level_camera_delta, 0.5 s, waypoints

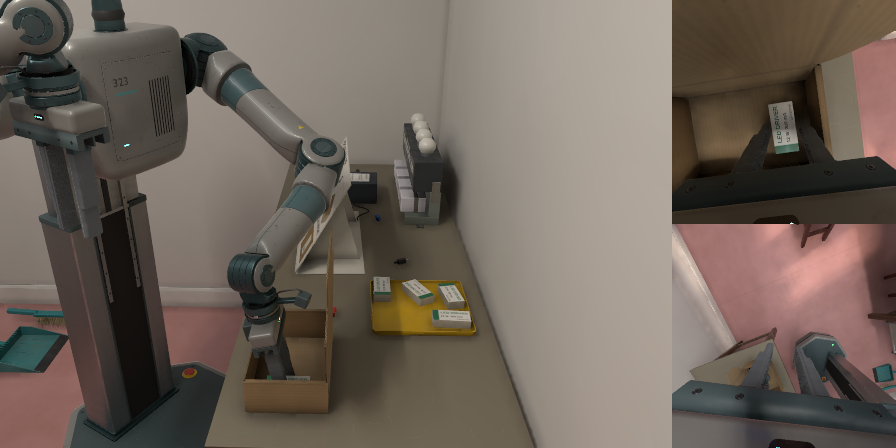R -347 339 716, 0 100 0, -85 0 53, 40. L -100 793 924, 21 98 0, -3 0 -100, 52. Base. Camera 817, 0 43 90, 100 0 0

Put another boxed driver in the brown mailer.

R500500500 L489420506500500500500 B500500500
